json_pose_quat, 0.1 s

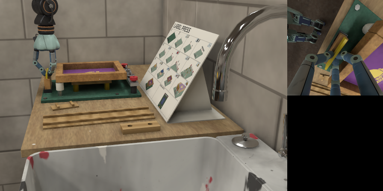R 289 149 80, -3 -1 -100, 100 0 -3, 1, tips 0 -12 146, 6 5 144, -4 4 145. Base. Camera 379 -1162 391, 21 93 -30, 98 -21 1
{"arm": {"position": [0.289, 0.149, 0.080], "rotation": [0.009, -0.707, -0.707, 0.013], "gripper": 0.001, "thumb": [0.000, -0.012, 0.146], "index": [0.006, 0.005, 0.144], "middle": [-0.004, 0.004, 0.145]}, "base": [0.000, 0.000, 0.000]}

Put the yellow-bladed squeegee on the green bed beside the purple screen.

{"arm": {"position": [0.288, 0.149, 0.080], "rotation": [0.009, -0.707, -0.707, 0.012], "gripper": 0.010, "thumb": [0.000, 0.006, 0.136], "index": [-0.013, -0.008, 0.130], "middle": [0.016, -0.009, 0.129]}}
